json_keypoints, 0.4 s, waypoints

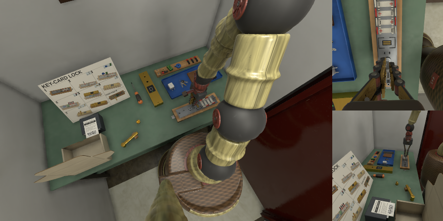R 391 -61 116, 0 0 -100, -97 -24 0, 7. Base. Camera 28 171 934, 38 -6 -92, -17 -99 -1
{"arm": {"points": [391.6, -61.5, 235.9, 404.0, -58.2, 115.9, 378.3, -64.7, 116.0]}, "base": [0.0, 0.0, 0.000]}

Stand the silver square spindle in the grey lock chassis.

{"arm": {"points": [391.6, -61.0, 232.1, 400.9, -58.5, 112.1, 381.4, -63.5, 112.1]}}
